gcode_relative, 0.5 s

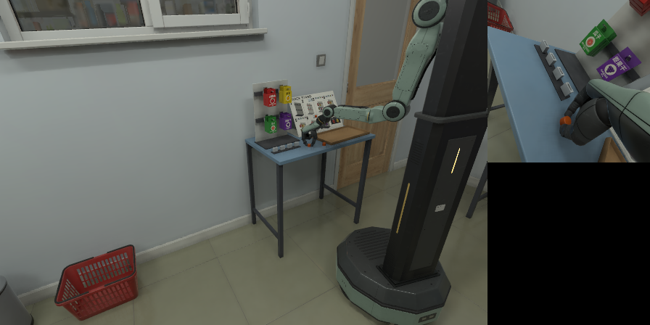R 511 293 20, 9 -10 -99, 73 69 0, 6, tips 19 38 148, 22 74 150, 8 53 84, -13 49 75. Base. Camera -875 985 622, 89 -16 -43, -21 -98 -8

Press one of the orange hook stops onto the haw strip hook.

G91 G1 X-0.2 Y11.1 Z77.4 A1.1 B-5.0 C-1.0 S0.0
M100 (middle) -0.1 0.2 -4.8
M100 (ring) 0.0 1.2 -4.6
